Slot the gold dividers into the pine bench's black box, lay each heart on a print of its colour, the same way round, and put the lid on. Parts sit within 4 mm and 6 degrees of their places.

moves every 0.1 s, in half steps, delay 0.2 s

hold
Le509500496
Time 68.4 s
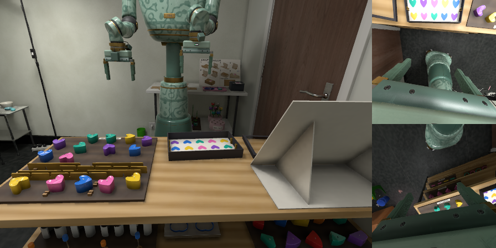C521 R424536482500600501600500490110e421471553 L512525469500600500401500510110e531469538

Le525502492
Le532502489
hold
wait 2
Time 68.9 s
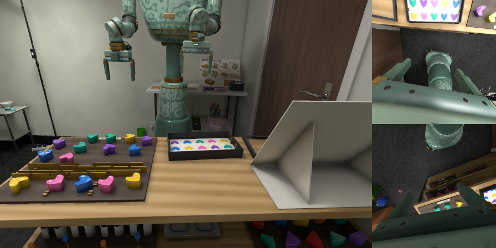C521 R424536482500600501600500490110e421471553 L512525469501600500401500510110e536470536

hold
B501500503
B505499508
B509499516
R499500498 L499500498 B513498524
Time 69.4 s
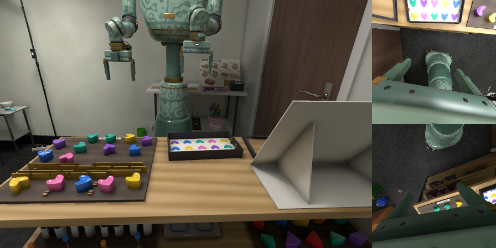C521 R424536482500600501600500491110e421471553 L512525469500600500400500510110e536470536

B518498532
B522497538
B524497543
B526497548
B528497551
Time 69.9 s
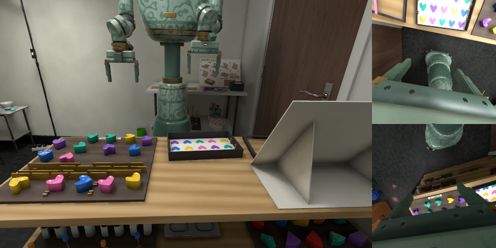C521 R433536465500600500600500504110e421471535 L522525463500600500400500497110e537470533

B531496555
B532496556
B531496556
B531497556
B530497554
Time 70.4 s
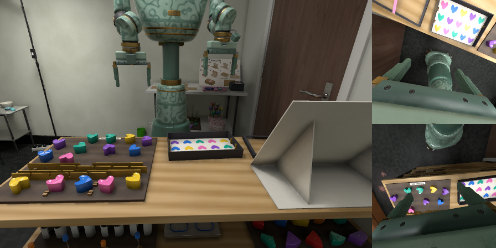C521 R450536443499600500598500522110e424471513 L538525457500600501402500479110e540470530

B528497549
B526497545
B523497541
B519497536
B516498529
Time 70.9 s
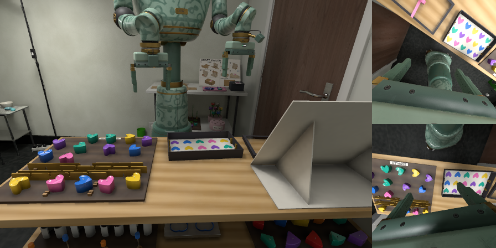C521 R471536424499600500592500540110e433471487 L555525455500600501408500461110e543470526

B512498521
B508499514
hold
hold
hold
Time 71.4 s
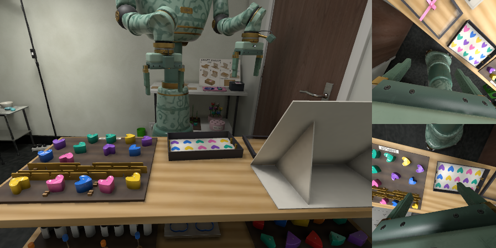C521 R482537417499600500588500547110e440471475 L563525455500600501412500453110e545470525

hold
hold
hold
Le514500503
L500498500e540498508
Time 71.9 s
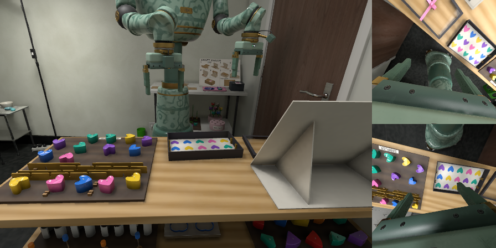C521 R482536417499600500588500547110e440471475 L563525455500600501412500453110e545470525

Le563494511
Le573488509
L500500500e574482507
Le574478500
Le574474496
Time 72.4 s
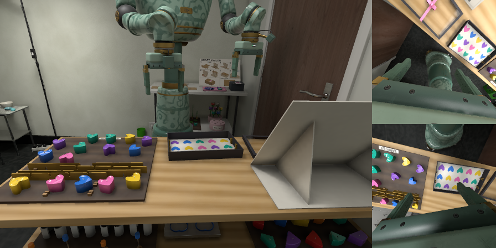C521 R482536417499600500588500547110e440471475 L563525455501600501412501453110e560467527

Le571470493
Le566466488
R495492498500498500460 L503492503e555468491
R484478487500490500460 L507478508501498502500e538478502
R465456471500480500460 L514456514501494502500
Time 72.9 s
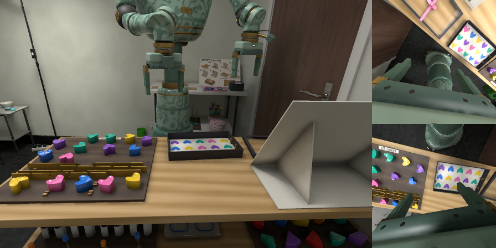C521 R482536417499600500588500548110e440471475 L563525455501600501412501453110e578460525

R437432452500466500460 L524430523500488500500
R418416436500456500460 L535414529500484500500
R406408423500448500475 L542408535500482500500e562458531
R403408421500444500500 L545408536500482500500
R402408419500444500500 L547408537501482502500
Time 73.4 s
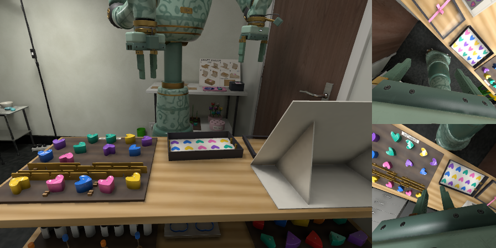C521 R465518403500600500567500574016e431469467 L570506462500600500418500443110e589453531

R402408419500444500500 L545406538501482502500
R401408419500444500500 L545404538502482499500
R403420421498446501500e431446424 L545408538502482499500
R410444426498450501500e433444435 L542418535503482501500
R425468442501460502500 L533436528501486502500
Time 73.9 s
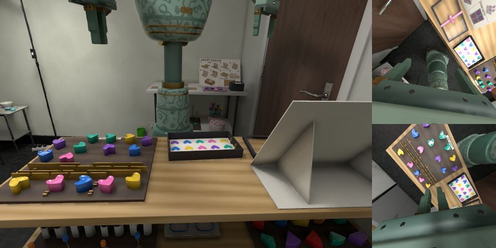C521 R441496384500600500526500597016e421462451 L581484470500600500427500432110e602440538

R449486460500472500500 L523462521500490500500
R472498479498484501500 L515484511
R490500491 L509496505
hold
hold
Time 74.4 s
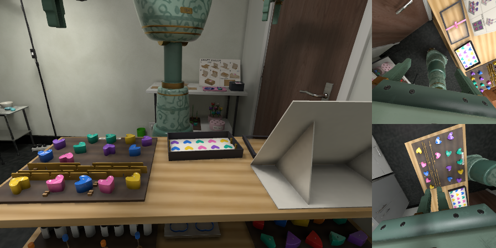C521 R426490372500600500498500600016e410452440 L588472476500600500434500425110e610429544

hold
R501502502
R501506502 L500506500
R501514502e486506497 L500514500e508498499
R500522500e477512496 L498522501e512500497
R498528501e479520496 L498526501e510510498
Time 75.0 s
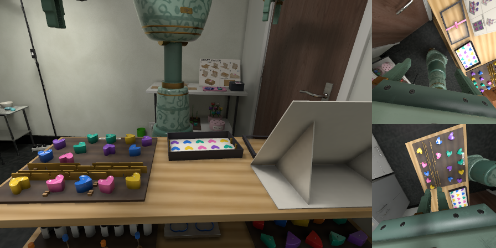C521 R427491372500600500499500600016e409453440 L588473476500600500434500425110e610429544

R498534501e481526497 L500534500e508518499
R498542501e484532498 L501542502e506526500
R501548502e484532498 L501548502e504530500
R500548500e486532497 L500548500e504532499
R500544500e488534498 L500546500e504534499
